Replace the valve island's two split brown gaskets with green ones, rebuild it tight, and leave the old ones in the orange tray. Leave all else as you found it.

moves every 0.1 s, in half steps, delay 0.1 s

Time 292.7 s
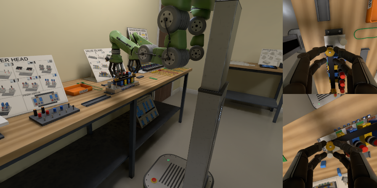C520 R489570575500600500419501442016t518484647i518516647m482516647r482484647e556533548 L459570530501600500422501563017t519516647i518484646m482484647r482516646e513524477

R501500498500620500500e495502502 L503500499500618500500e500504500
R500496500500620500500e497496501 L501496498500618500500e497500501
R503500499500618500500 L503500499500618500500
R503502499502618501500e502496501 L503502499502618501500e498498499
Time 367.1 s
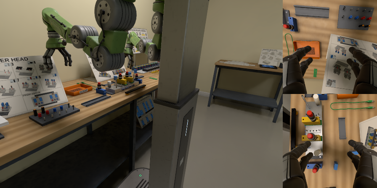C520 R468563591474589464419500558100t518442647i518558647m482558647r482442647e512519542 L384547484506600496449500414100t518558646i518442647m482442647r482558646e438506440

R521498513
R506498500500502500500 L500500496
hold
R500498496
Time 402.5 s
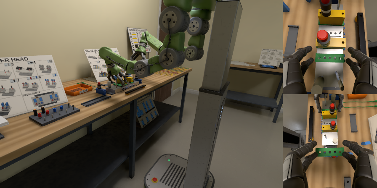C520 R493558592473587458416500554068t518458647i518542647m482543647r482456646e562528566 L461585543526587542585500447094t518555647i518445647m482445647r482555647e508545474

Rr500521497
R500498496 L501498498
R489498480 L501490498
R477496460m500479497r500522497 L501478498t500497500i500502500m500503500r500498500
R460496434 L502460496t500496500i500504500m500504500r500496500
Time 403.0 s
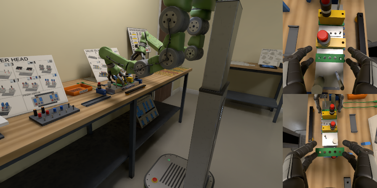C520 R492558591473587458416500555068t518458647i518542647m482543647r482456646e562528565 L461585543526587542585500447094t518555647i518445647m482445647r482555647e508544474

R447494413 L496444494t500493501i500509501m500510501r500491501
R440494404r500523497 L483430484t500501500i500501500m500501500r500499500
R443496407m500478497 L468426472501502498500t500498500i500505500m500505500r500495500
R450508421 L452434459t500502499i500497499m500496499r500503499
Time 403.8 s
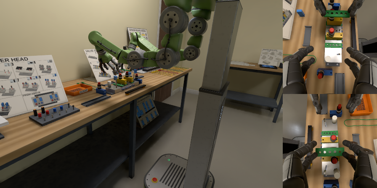C520 R472561560473587458416500554068t518458647i518542647m482543647r482456647e552539555 L449563533527586543584500446087t518552646i518449646m482449647r482551646e497531473

R503572499 L447514454499502502500
R504554500m500476496r500526496 L464538466
R502532501 L480552481
R502514501 L494546493
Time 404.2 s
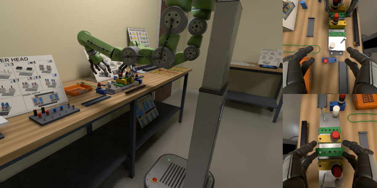C520 R471578559473587458416500554068t518458647i518542647m482543647r482456647e555546553 L436565523528586542583499445089t518552647i518448646m482448647r482552646e489528471

Rr500527496 L501528498
Rm500475496 L504512500
hold
Rm500475495
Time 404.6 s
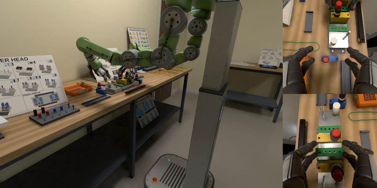C520 R471580559473587458416500555068t518458647i518542647m482543647r482456647e555547553 L435572522528587542583499445089t518552647i518448646m482448647r482552646e489532470

Rr500528495
Rm500474495
hold
R504498502r500529495
Rm500473495 L504498500
hold
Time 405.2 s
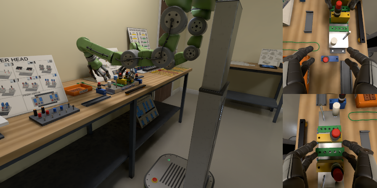C520 R471580559473587458416500555068t518458647i518542647m482544647r482456647e555547553 L435572522528587542584500445089t518552647i518448646m482448647r482552646e490532470

Rr500530494
hold
Rm500472495 L503498499
R503500499 L503508499
R501502498500502500500m500472494 L503524499
R500504496m500471494r500531493 L503540499500498500500
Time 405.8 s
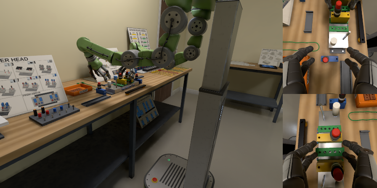C520 R471580559473587458416500555068t518458647i518542647m482544647r482456647e555547553 L435573522528587542584500445089t518552647i518448646m482448647r482552646e490532470

R501504498 L503552499
R503506499 L503558499500498500500
R502508501r500532493 L503554499
R502508501m500470494 L503542499t500495500i500504500m500504500r500496500
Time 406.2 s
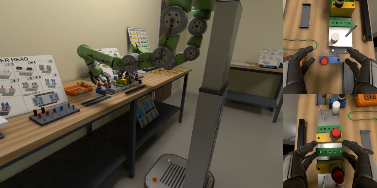C520 R471581558473587458417500555068t518458647i518542647m482544647r482456647e556548553 L435584522528587542584499446089t518552647i518448646m482448647r482552646e491537470

R502508501 L503530499t500494500i500506500m500505500r500493500
R503506499 L503516499t500497500i500502500m500501500r500497500
Rt500500499m500469493r500533492 Li500503500m500502500r500497500
R503500499 Lt500496500i500508500m500508500r500493500
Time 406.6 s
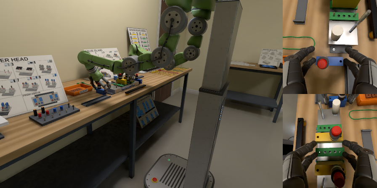C520 R471583559473587458417500555068t518458647i518542647m482544647r482456647e556548553 L435591522528587542584499446080t518547647i518452646m482452647r482547646e491540470

Lt500498500i500503500m500504500r500498500
Rr500534492 Lt500493500i500505500m500505500r500495500
Rm500468493 Lt500497500i500505500m500499500r500499500
Lt500496500
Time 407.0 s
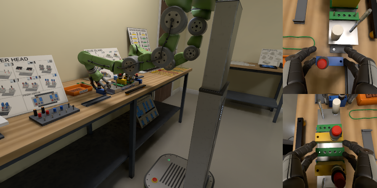C520 R471583558473587458417500555068t518458646i518542647m482544647r482456647e556548553 L435591522527587542584499446072t518544647i518457646m482455647r482545646e491540469

Rt501501501 Lt500499500i500502500m500503500r500497500
Lt500495500i500506500m500509500r500491500
Rm500467492r500535491 Lt500494499i500509499m500512499r500488499
Rt500501500
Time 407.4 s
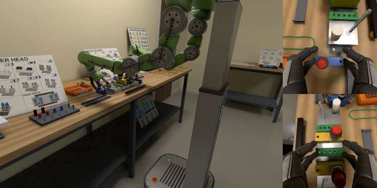C520 R471583558473587458417500555068t519458647i518542647m482544647r482456647e556548553 L435591522527587542584499446062t518540647i518462646m482455647r482544646e491540469

Lm500511499
Lt500503501i500493501m500507500r500494500
Rm500466492 Lm500508500r500493500
Rr500536491 Li500494501m500509500
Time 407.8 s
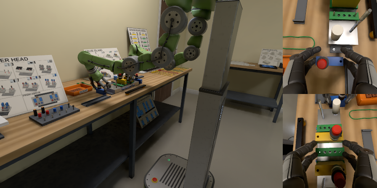C520 R471583558473587458417500555068t519458647i518542647m482544647r482456647e556548553 L435591522527587542584499446053t518536646i518468646m482456647r482543646e491540469

Lm500510499r500491500
R503500499t499500500 Lm500511499r500490500
R503504499m500465492 L503488499m500512499r500489500
R503508499m500465491 L503474499m500513499r500488500
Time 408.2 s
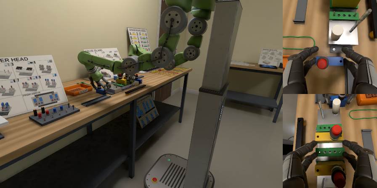C520 R471583558473587458417500555068t519458647i518542647m482544647r482456647e556548553 L435591522527587542584499446061t518538647i518462647m482456647r482544647e491540469

R502508501 L508452497m500514499r500487499
R502506501t500500499r500537491 L517434496m500515499r500486499
R503504499 L525422493m500516499r500485499
Rt501497500i500504500m500467493r500534492 L529414493m500517498r500484498
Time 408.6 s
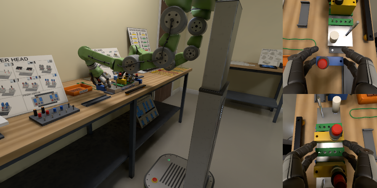C520 R471585559473587458417500555068t518458647i518542647m482544647r482456647e556549553 L437583521527587542584500446061t518538647i518462647m482457647r482544647e492538469

R504502500t501490500i500509500m500473495r500528495 L532412491m500518498r500483498
Rt501484500i500512500m500478497r500523497 L532416491501502498500r500482498
Rt500490500m500480498r500521498 L527430492m500519497r500481498
Rt500497500m500482498r500519498 L521448496m500520497r500480497
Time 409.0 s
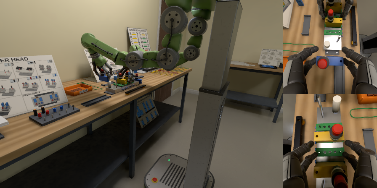C520 R471585558472587459417500555086t519448646i518550647m482544647r482456647e556549553 L443565519527587542584500446061t518539647i518462647m482457647r482544647e496532468

Rm500484499r500517499 L512472498m500521497r500479497
Ri500501500m500486500r500514499 Lm500522497r500478497
Rm500488500r500512500 Lm500522496r500477496
Rm500491500r500510500 Lm500523496
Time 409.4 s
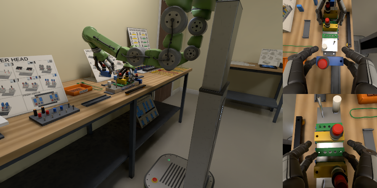C520 R471585558472587459417500555094t519445646i518554647m482544647r482457647e556549553 L445558519527586542584500446061t518539647i518462647m482457647r482544647e497527467

Rm500493500r500508500 Lm500524496r500476496
Rm500495501r500505500 Lm500525496r500475496
Rm500498501r500503500 Lm500526495r500474495
Rm500500501r500501500 Lr500473495
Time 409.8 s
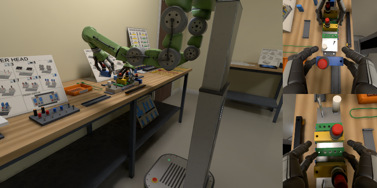C520 R471585558472587459417500555094t519445646i518554647m482544647r482457648e556549553 L445558519528586542584499446061t518539647i518462647m482457647r482543647e497527467

Rm500502500r500498500 Lm500527495
Rm500504500r500496500 Lm500528494r500472494
Rm500506499r500494499 Lm500529494r500471494
Rm500509499r500492499 L503496499
Rm500510499r500491499 Lm500530494r500470493
